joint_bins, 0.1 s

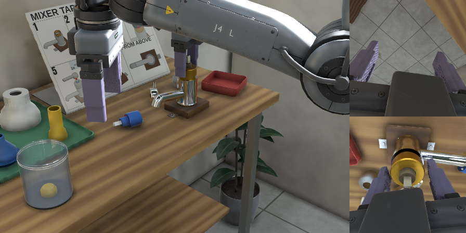R joints -5 28 8 83 -74 -60 -94, 344 -411 977, 0 0 -100, 35 94 0, 63. L joints 4 -2 -18 105 -3 -109 20, 427 114 1134, 0 0 -100, 0 -100 0, 94. Torso joints 745. Base. Camera 238 740 1453, 11 -87 -48, -99 -12 0

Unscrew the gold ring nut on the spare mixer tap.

127 121 136 128 128 121 153 172 128 128 128 128 128 128 128 255 128 128 128 128
